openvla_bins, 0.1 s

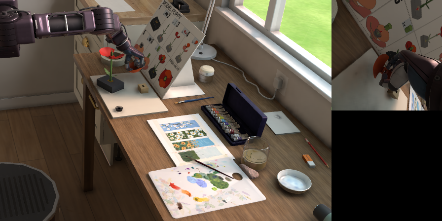R -126 -159 2095, 0 97 24, 90 -11 42, 6, tips 15 25 91, 15 50 91, 5 37 56, -8 34 51, -18 34 46. Base. Camera 992, 10 -85 -51

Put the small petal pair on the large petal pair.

131 121 125 129 115 120 9 128 128 128 128 128 128 128 128 129 128 128 128 128 128 128 128 128 128
